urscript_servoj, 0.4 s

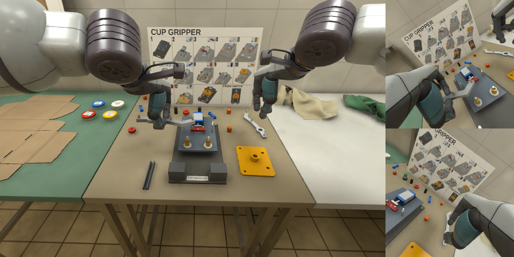R joints 152 56 -108 118 72 -66 62, 743 -193 114, 0 0 -100, 100 9 0, 10, tips 21 37 153, 23 80 155, 9 55 93. L joints -31 131 76 126 68 -73 81, 678 95 104, 0 -5 -100, -100 4 0, 1, tips 24 -43 132, 28 -72 135, 9 -56 79. Torso joints 279. Base. Camera 265 2 392, 80 2 -60, 2 -100 0
servoj([2.6463, 0.9701, -1.8834, 2.0527, 1.2513, -1.1585, 1.0826]) # right
rq_move(234) # right
set_thumb([0.021, 0.037, 0.153]) # right
set_index([0.023, 0.080, 0.155]) # right
set_middle([0.009, 0.055, 0.093]) # right
servoj([-0.5344, 2.2923, 1.3245, 2.2063, 1.1894, -1.2682, 1.4146]) # left
rq_move(253) # left
set_thumb([0.024, -0.043, 0.132]) # left
set_index([0.028, -0.072, 0.135]) # left
set_middle([0.009, -0.056, 0.079]) # left
set_torso([0.279])
set_base([0.000, 0.000, 0.0000])

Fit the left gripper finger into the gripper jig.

servoj([2.6476, 0.9705, -1.8830, 2.0528, 1.2522, -1.1597, 1.0819]) # right
rq_move(235) # right
set_middle([0.008, 0.054, 0.093]) # right
servoj([-0.5700, 2.2249, 1.3549, 2.1775, 1.3738, -0.9983, 0.8476]) # left
rq_move(255) # left
set_thumb([0.025, -0.050, 0.129]) # left
set_index([0.029, -0.063, 0.130]) # left
